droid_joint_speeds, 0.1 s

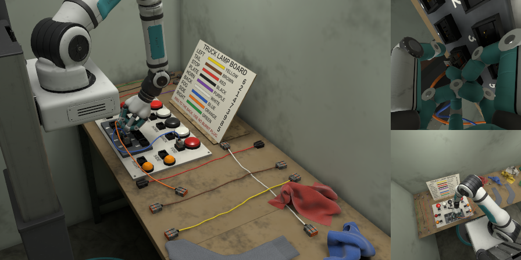R joints -29 59 115 38 40 77, 275 235 67, -56 13 -82, 4 -98 -19, 27, tips 0 -37 147, 25 -8 108, -5 -5 133, -12 17 146, 20 7 93. Torso joints 876. Base. Camera -124 -1026 894, 41 73 -54, 87 -49 1

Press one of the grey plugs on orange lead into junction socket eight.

[0.00, -0.02, 0.02, 0.00, 0.00, 0.00, 0.79, 0.000, -0.013, 0.001, 0.000, 0.000, 0.000, 0.000, 0.000, 0.000, -0.015, 0.022, 0.007, 0.000, 0.000, 0.000, 0.000, 0.000, 0.000, 0.00]
